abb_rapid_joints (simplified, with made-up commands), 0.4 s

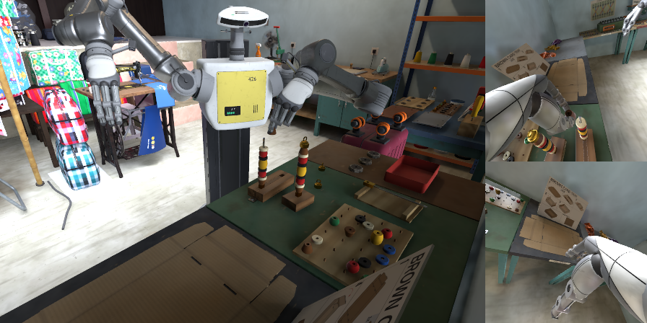R joints 30 147 -46 117 -33 34 162, 424 -473 1079, 0 0 -100, 100 0 0, 104, tips 9 -10 133, 25 112 135, 7 113 135, -11 113 131. L joints 76 40 -44 119 79 -76 58, 548 -61 1037, -23 -27 -93, -75 66 0, 5, tips 16 -35 134, 17 -65 135, 7 -48 68, -11 -46 60. Torso joints 582. Base. Camera 1236 -409 1305, -84 31 -44, 34 94 1
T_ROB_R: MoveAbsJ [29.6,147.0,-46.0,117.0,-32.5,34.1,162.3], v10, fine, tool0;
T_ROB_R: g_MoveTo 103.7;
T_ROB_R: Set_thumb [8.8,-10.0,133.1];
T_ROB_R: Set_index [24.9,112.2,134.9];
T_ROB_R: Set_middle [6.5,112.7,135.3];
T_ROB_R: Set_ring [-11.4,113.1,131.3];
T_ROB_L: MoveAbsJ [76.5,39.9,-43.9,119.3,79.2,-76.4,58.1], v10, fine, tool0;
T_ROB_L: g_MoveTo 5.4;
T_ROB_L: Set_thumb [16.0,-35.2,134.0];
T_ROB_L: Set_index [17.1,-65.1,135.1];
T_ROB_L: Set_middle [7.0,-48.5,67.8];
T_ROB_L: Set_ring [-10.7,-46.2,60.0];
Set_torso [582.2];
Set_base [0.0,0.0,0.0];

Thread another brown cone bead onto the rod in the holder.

T_ROB_R: MoveAbsJ [29.6,147.0,-46.0,117.1,-32.5,34.1,162.3], v10, fine, tool0;
T_ROB_L: MoveAbsJ [76.7,39.3,-44.3,119.6,78.7,-76.5,59.0], v10, fine, tool0;
T_ROB_L: g_MoveTo 0.0;
T_ROB_L: Set_thumb [18.0,-52.0,128.9];
T_ROB_L: Set_index [19.6,-49.4,129.6];
T_ROB_L: Set_middle [6.9,-47.8,68.4];
T_ROB_L: Set_ring [-10.7,-46.0,60.4];
Set_base [-0.1,0.2,0.0];
